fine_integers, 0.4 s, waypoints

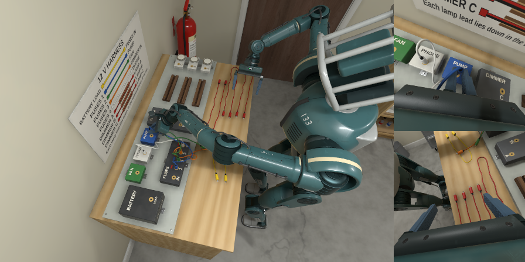R 305 -274 150, 4 62 -79, 100 -9 -2, 110. L 712 32 98, 66 12 -74, 17 -99 0, 13. Base. Camera 386 553 1019, 10 -52 -85, -98 -21 1
30535,-27415,15009,-19234,-17530,-6440,11000,71198,3153,9803,-28642,-2448,-10976,1260,0,0,0

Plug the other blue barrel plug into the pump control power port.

30525,-27429,14993,-19228,-17527,-6444,11000,71284,3189,9105,-28663,-2469,-10965,23,12,-7,-2
